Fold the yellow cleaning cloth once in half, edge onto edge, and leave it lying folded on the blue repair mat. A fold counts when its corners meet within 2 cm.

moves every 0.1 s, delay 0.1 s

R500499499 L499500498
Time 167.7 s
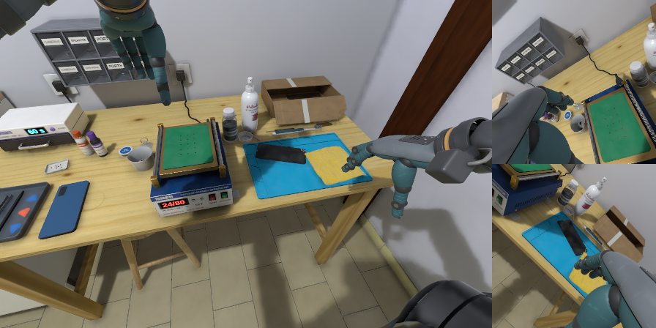C545 R558578311500600500461500592096t515488623i521606624m504606625r487607622l472604602e601579260 L461542341500600500539500408096t515512623i521394624m504394625r487393622l472396602e435520267

hold
R501500503501501501500
R502500510501502503500e498504503
R504501517501502504500e495507508
R506502524502503505500e493510510
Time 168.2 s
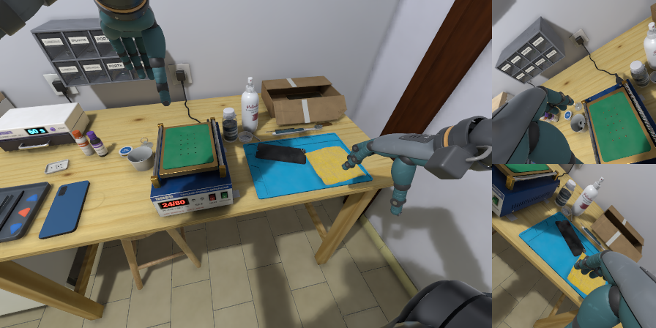C545 R559578312499600500462499592096t515488623i521606624m504606625r487607622l472604602e601579260 L461542341500600500539500408096t515512623i521394624m504394625r487393622l472396602e435520267

R508505530503504506500e492511510
R510508535502505505500e491511512
R511512539502505504500e488511516
R510517542502505503500e486512518
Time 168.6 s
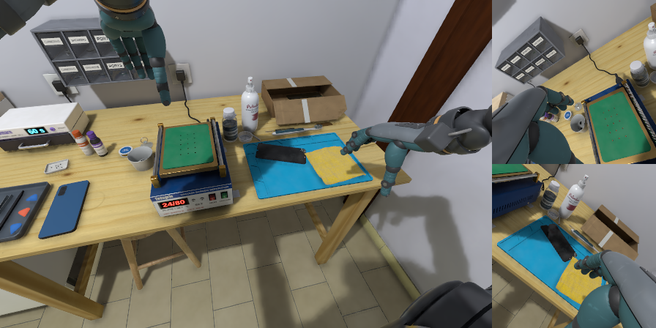C545 R562581326490599503468494594096t515488623i521606624m504606625r487607622l472604602e598584265 L461542341500600500539500408096t515512623i521394624m504394625r487393622l472396602e435519267

R508522542501504501500e485511519
R506525541500503499500e485509521
R504526539500503496500e484507521
R502526536500502494500e484505521 L500499498
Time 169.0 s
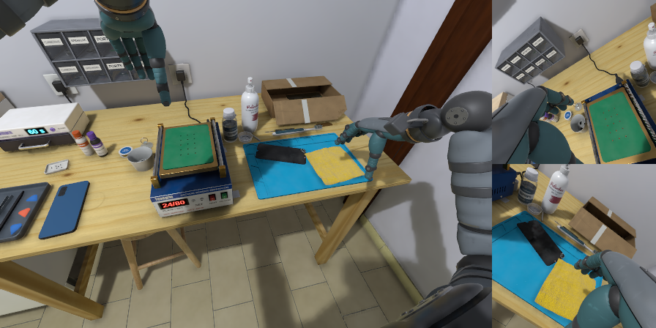C545 R566587344487599504472493596096t515488623i521606624m504606625r487607622l472604602e592586275 L461540342500600500540500408096t515512623i521394624m504394625r487393622l472396602e435518268

R500524531500501493500e484504519
R499522526499500493500e486502518
R499518522499499493500e488500516
R499514517500499493500e490500512
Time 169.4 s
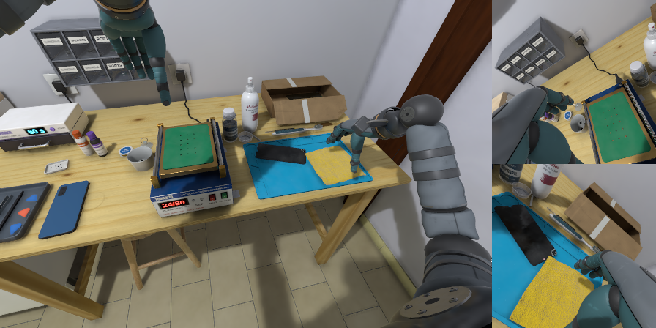C545 R567601359497600501474498597096t515488623i521606624m504606625r487607622l472604602e585590281 L461542341500600500539500408096t515512623i521394624m504394625r487393622l472396602e435519266

R499508510501499495500e493500508
R499504505501500497500
hold
hold
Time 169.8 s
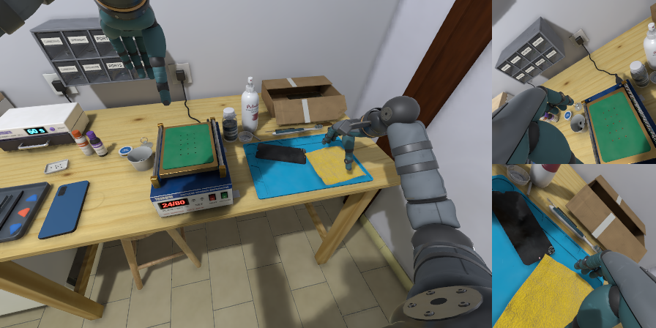C545 R567606365505600501473500596096t515488623i521606624m504606625r487607622l472604602e582589285 L462542341500600500539500408096t515512623i521394624m504394625r487393622l472396602e435519266

R500499498500500500500
hold
Rt500502501i500498501m500497500r500497500l500498501
Rt500508501i500492501m500492500r500492500l500494503
R500500498t500511501i500489501m500488500r500488500l500492504
R500502498t500512500i500487500m500488500r500488500
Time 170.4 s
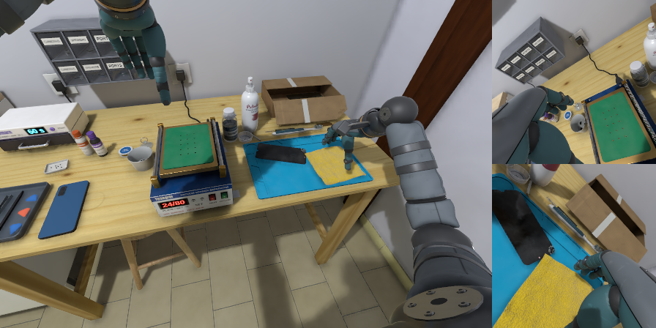C545 R567606365505600501473501596096t515489623i521604625m504605625r488605622l472603603e582589285 L461542341500600500539500408096t515512623i521394624m504394625r487393622l472396602e435519266

R501504498t500512500i500489500m500488500r500488500l501495502
R501506498t500512500i500489500m500488500r500488500l501493503
R500508497t500507500i500490500m500488500r500489500l500488503
R500508497t500506500i500498500m500499500r500495500l500490502
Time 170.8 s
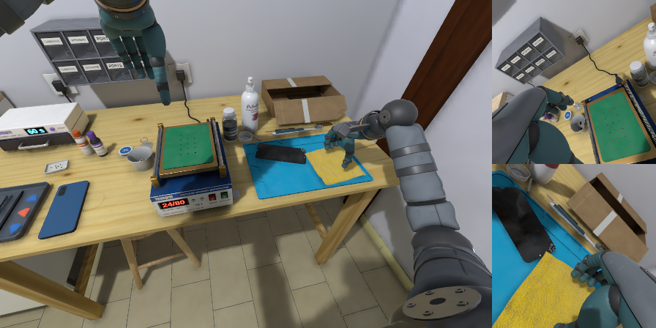C545 R568608365505600501473500596065t515506624i521586626m504587625r488587622l472594607e582590284 L461542341500600500539500408096t515512623i521394624m504394625r487393622l472396602e435519266

R500507498t500501500i500499500m500499500l500498500
R501506498500499500500i500499500m500499500r500498500l500497500
R501506497t500505500i500495500m500496500r500498500
R501505497t500502500i500498500m500498500l500498500
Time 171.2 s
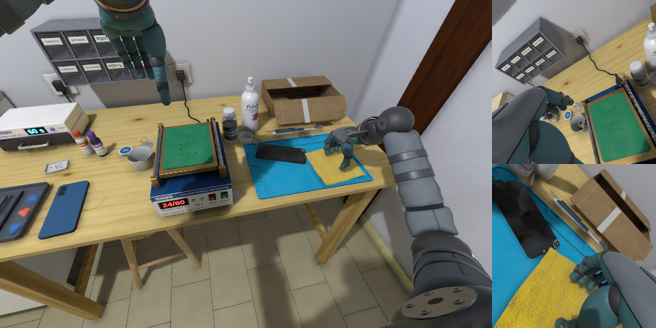C545 R568611364505600501473501596057t515511624i521583626m504583625r488582622l472586609e582592283 L461542341500600500539500408096t515512623i521394624m504394625r487393622l472396602e435519266

R500504498t500503500i500498500m500499500l500499500
R500504498m500499500
R500504498
R500502499
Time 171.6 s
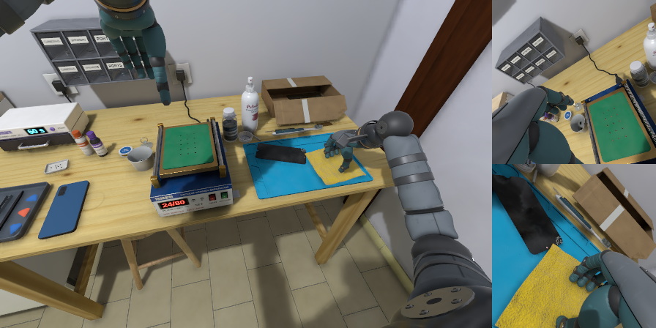C545 R568614364505600501472501596051t515514624i521579626m504580625r488580622l472582609e582593281 L461542341500600500539500408096t515512623i521394624m504394625r487393622l472396602e435519266

R499502499
hold
R499501498
R500501498i500501500
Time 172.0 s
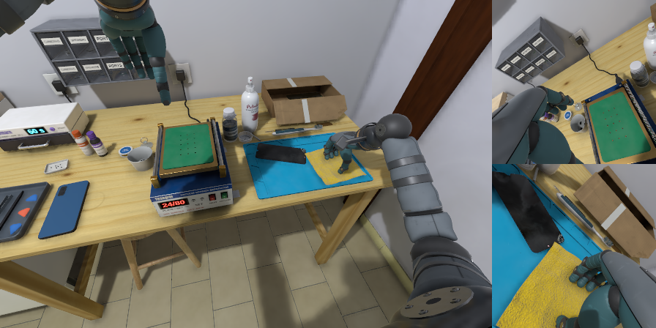C545 R568615364505600501472501596050t515514624i521579626m504580625r488580622l472582610e582593281 L461542341500600500539500408096t515512623i521394624m504394625r487393622l472396602e435519266

hold
hold
R500503499
R499504499
hold
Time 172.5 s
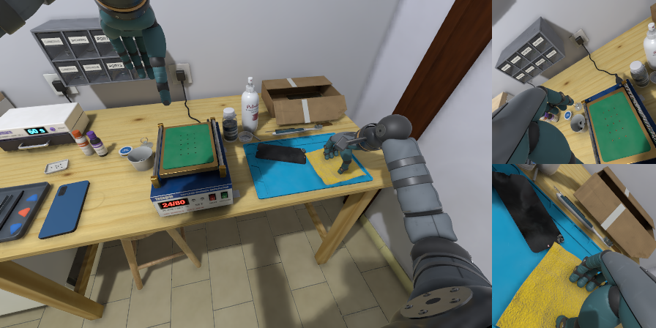C545 R569615364505600501472500596050t515514624i521579625m504580625r488580622l472582610e582594281 L461542341500600500539500408096t515512623i521394624m504394625r487393622l472396602e435519267

hold
R500503498t500503500i500498500m500497500r500497500l500498500
R500502498t500504500m500499500r500494500l500494500
Rt500509499i500496499m500498499
Rt501513498i500493499m500497499r500496500l500496500
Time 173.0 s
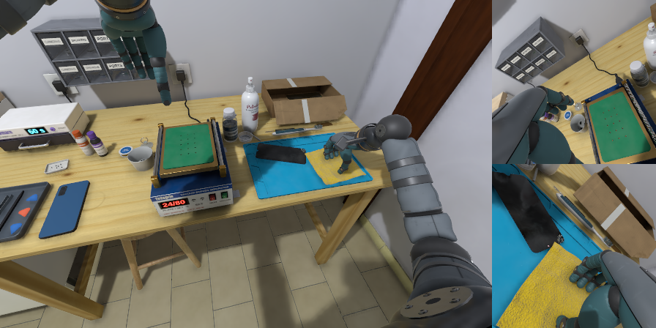C545 R568615364505600501472500596049t515514624i521579625m504578625r488578622l472581610e582594281 L462542341500600500539500408096t515512623i521394624m504394625r487393622l472396602e435519267

Rl500498500
Rt501510499i500493500m500497500r500497500l500497500
R500501498t500505500i500493500m500497500r500497500l500497500
Rt500504500i500493500m500497500r500497500l500497500
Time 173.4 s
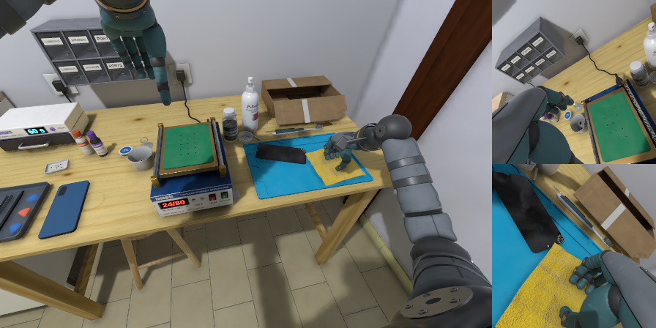C545 R568615364505600501472500596034t516527623i521576625m504575624r488573622l472575610e582594281 L462542341500600500539500408096t515512623i521394624m504394625r487393622l472396602e435519267

Rt500504500i500492499m500496500r500497500l500497500
Rt500504499i500492499m500496500r500496500l500496500
Rt500504499i500493499m500496500r500496500l500496500
Rt500503499i500494499m500497500r500496500l500496500
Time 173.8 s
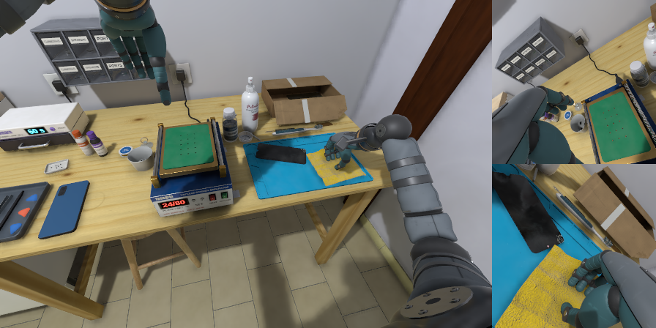C545 R569615364505600501472500596025t516531623i521571625m504571625r488569622l472571610e582594281 L462542341500600500539500408096t515512623i521394624m504394625r487393622l472396602e435519267

Rt499492502i500500501m500500501r500503500l500503500
hold
Rt499492502i500502501
hold
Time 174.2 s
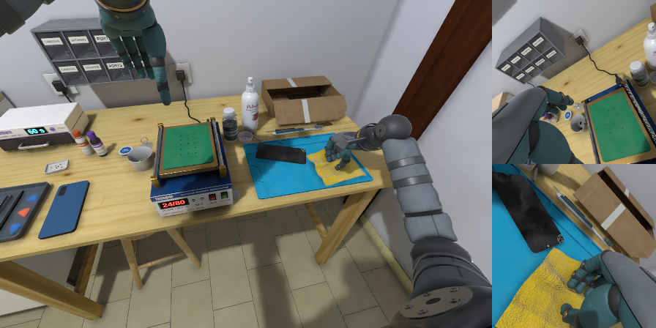C545 R569615364505600501472500596024t516530623i521568625m504569625r488568622l472570610e582594281 L462542341500600500539500408096t515512623i521394624m504394625r487393622l472396602e435519267

hold
R500502497t500497501i501504501m500502500r500501500l501501500
R500501496499500499500t500496501i501505501r500502500l501502500
R500502495t500491500i501509500m500505500r500505500l500505500
R500502495t500492500i500509500
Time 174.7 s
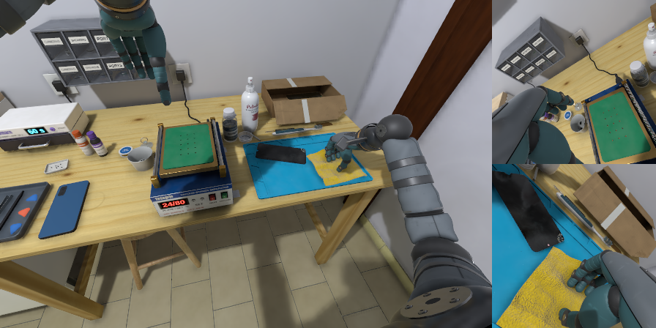C545 R569615364505600501472500596033t515523625i521571626m504571625r488571622l473573610e582594281 L462542341500600500539500408096t515512623i521394624m504394625r487393622l472396602e435519267

R500502495501500500500i500508500
R500502497502500501500t500499500i500504501m500499500r500498500l500498500
R499502499t501505500i500499500r500494500l500496500
R499502501t501510499i500493499m500497499r500494500l500494500
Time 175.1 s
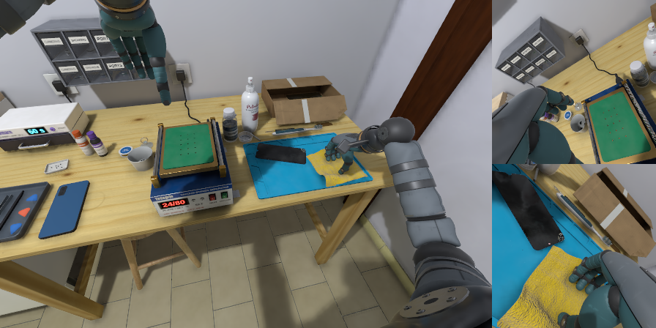C545 R569615363505600503472499596043t515518624i521578626m504574625r488575622l472577610e583594279 L461542341500600500539500408096t515512623i521394624m504394625r487393622l472396602e435519267

R498502502t501515498i500491499m500497499
R498502503
Ri500496500m500498500r500499500l500498500
Rt502511498i500496499m500497500r500497500l500497500
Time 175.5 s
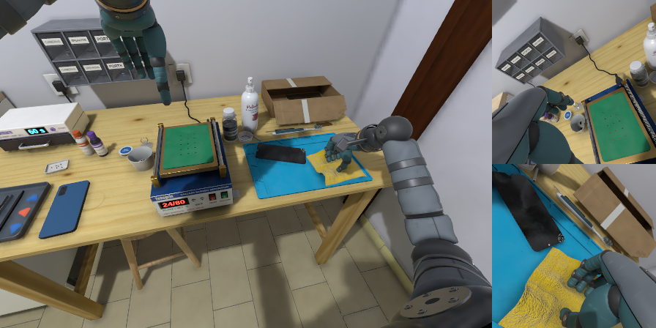C545 R569615364505600502472499596028t514526624i521569625m504570625r488569622l472571610e582594281 L461542341500600500539500408096t515512623i521394624m504394625r487393622l472396602e435519267

Rm500497500l500497500
Rt500498500i500501500r500496500l501497500
Rt500495501i500501501l501497500
Rt500496501
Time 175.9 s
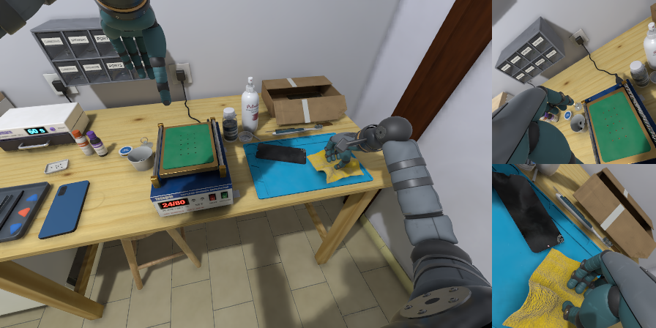C545 R568616364504600503472499596019t516533622i521566624m504568625r488566622l472568610e582594280 L462542341500600500539500408096t515512623i521394624m504394625r487393622l472396602e435519267

hold
Rt500498501
R500500498t500498501
R500498499t500495501i500503500m500502500r500503500l500504500
R500496499t500491501i500505500m500505500r500508500l500508500
R499495499t500489501i500507501m500507501r500510500l500510500
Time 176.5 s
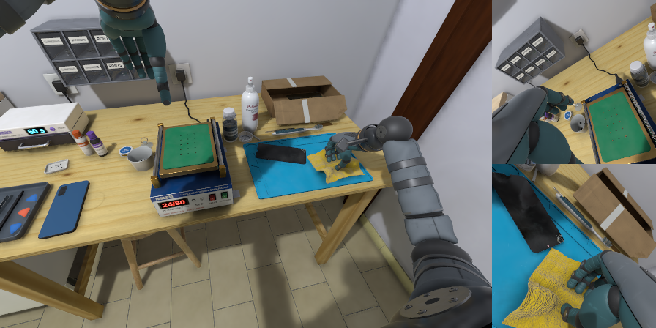C545 R569615364504600503472499596023t515530623i521567625m504568625r488564622l473566610e582594280 L462542341500600500539500408096t515512623i521394624m504394625r487393622l472396602e435519267

R499494499500500499500t500494501i500504501m500504501r500507500
R499495499t500493500i500506500m500506500r500507500l500507500
Rt500496500i500503500m500503500r500504500l500504500
R500499498t500494500i500506500m500506500r500506500l500506500
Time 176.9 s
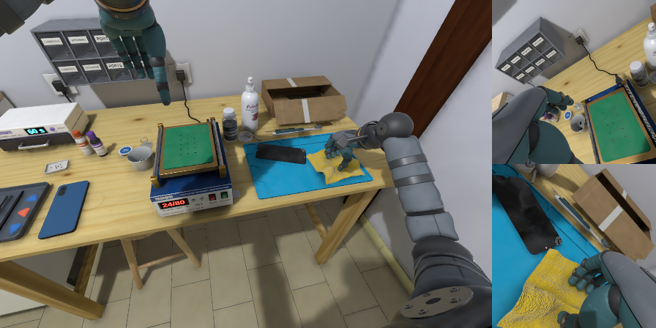C545 R568614364505600502473499596039t515520625i521574626m504574625r488575622l473577610e582593281 L461542341500600500539500408096t515512623i521394624m504394625r487393622l472396602e435519266

R500499498
hold
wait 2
Rt500497500i500503500m500503500r500503500l500503499
R499500499
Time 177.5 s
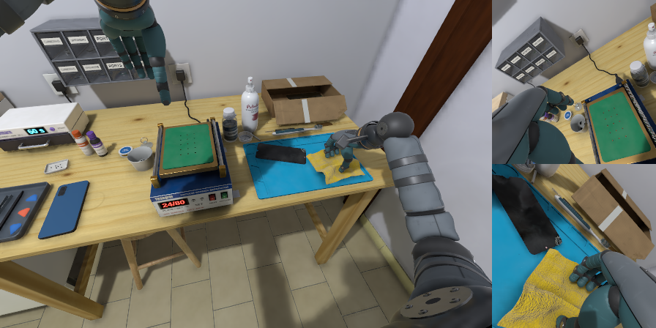C545 R568613364505600502472499596051t515514625i521580626m504580625r488580622l473582610e582593281 L461542341500600500539500408096t515512623i521394624m504394625r487393622l472396602e435519266

R499501499
Rl500501500
Rt500499500
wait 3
R500499498
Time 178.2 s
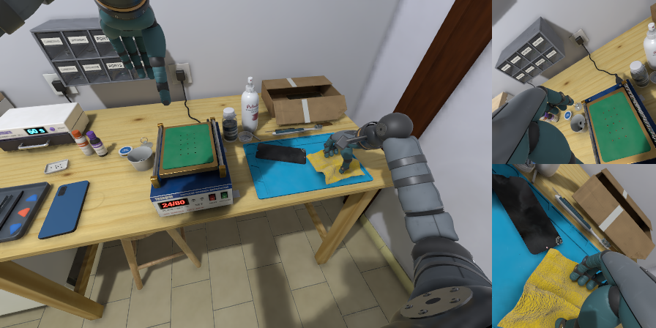C545 R568614364505600502472499596057t515511625i521583626m504583625r488583622l473586609e582593281 L461542341500600500539500408096t515512623i521394624m504394625r487393622l472396602e435519266

R500499497
R499498497
hold
hold
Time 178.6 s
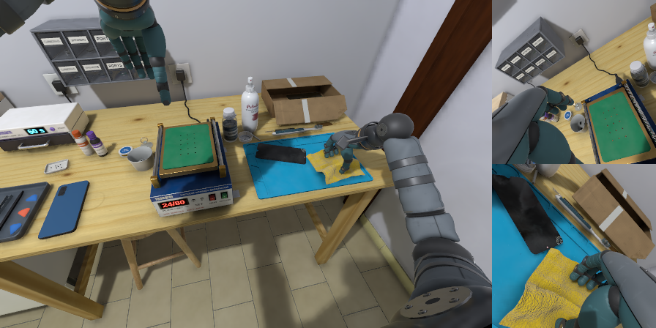C545 R568614363505600502472499596057t515511625i521583626m504583625r488583622l473586609e582593281 L461542341500600500539500408096t515512623i521394624m504394625r487393622l472396602e435519266

hold
R499500502
R498500504
R498501504
R499502503
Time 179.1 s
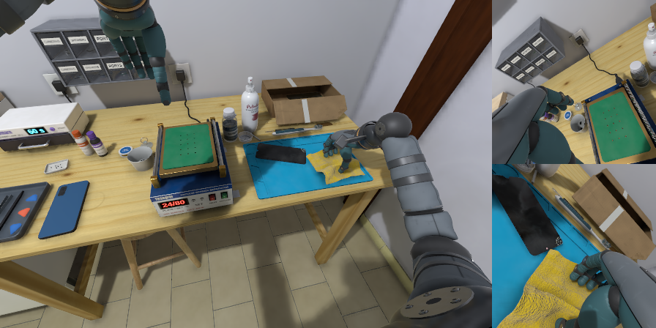C545 R568614364505600502472499596057t515511625i521583626m504583625r488583622l473586609e582593282 L461542341500600500539500408096t515512623i521394624m504394625r487393622l472396602e435519266

R499504501
R499503499t500503500i500498500m500498500r500498500l500497500
R500502498t500504500m500499500r500494500l500494500
R500501497t500509500i500496500m500498500
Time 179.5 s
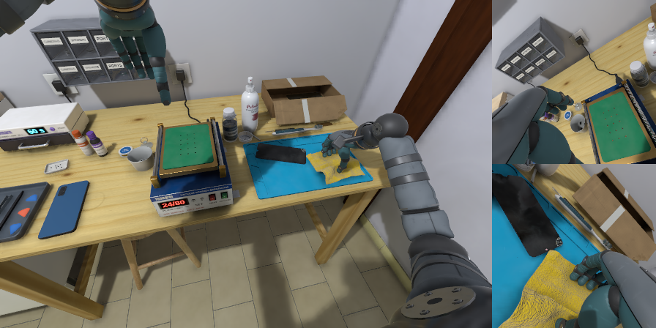C545 R568615366505600502472499596057t515511625i521582626m504582625r488583622l473585609e581593282 L461542341500600500539500408096t515512623i521394624m504394625r487393622l472396602e435519266

R500501497t501513499i500494500m500497500l500497500
R500501497i500494499r500498500l500498500
R500501497t501512498i500493499m500496499r500497500l500496500
R500501496t500509498i500492499m500495499r500495500l500495500
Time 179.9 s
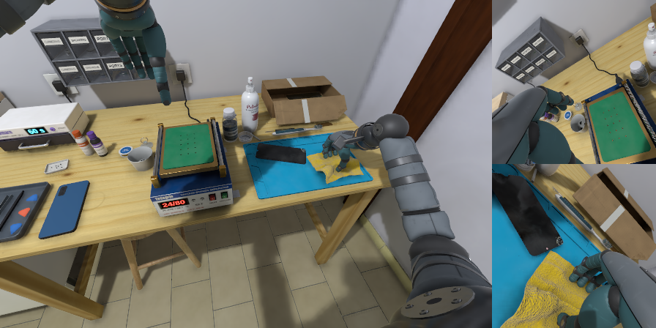C545 R568615365505600502472499596044t515520624i521579626m504579625r488577622l472579609e582593282 L462542341500600500539500408096t515512623i521394624m504394625r487393622l472396602e435519267

Rm500495500r500495500l500495500
R500501497t500505500i500494500m500495500r500495500l500496500
Rt500504500i500494500m500496500r500496500l500496500
R500501497499500500500m500497500r500496500l500497500
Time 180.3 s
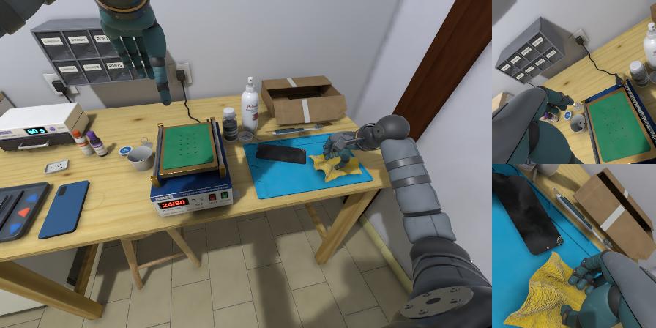C545 R568615365505600503472499596030t515529622i521574625m504574625r488572622l472573609e582594281 L461542341500600500539500408096t515512623i521394624m504394625r487393622l472396602e435519266

Rt500501500m500497500r500496500l500496500
Rt500498500
Rt500497501r500497500l500497500
Rm500499500
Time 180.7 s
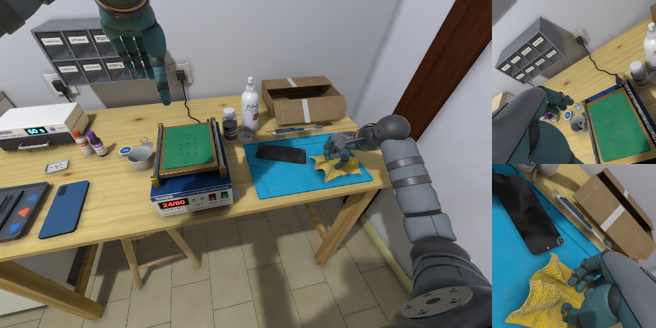C545 R568615365505600503473499596025t516531623i521572625m504570625r488567622l472569609e582594281 L462542341500600500539500408096t515512623i521394624m504394625r487393622l472396602e435519266

hold
Rl500499500
Rt500499500r500499500
Ri500497500r500500499
R500501498t500496501i500499500m500502501r500504500l500504500
R501501499t500493501i500502500m500504501r500508500l500508500
R501501499499501500500t500489501i500506500m500508501r500512500l501512500
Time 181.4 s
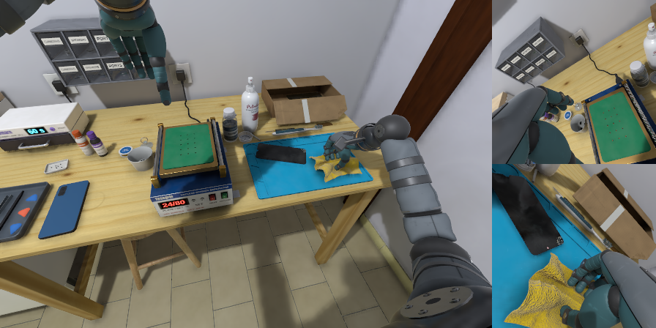C545 R568615365505600503473499596028t515527624i521571625m504569625r488565621l472567609e582594281 L462542341500600500539500408096t515512623i521394624m504394625r487393622l472396602e435519267

Rt500493500i500503500m500503500r500506500l500506500
R500501500500501500500t499488500i500509500m500507500r500508500l500507500
Rt499492500i500504500m500501499r500502500l500502500
R500501500500501500500t499487500i500510500m500507500r500506500l500507500
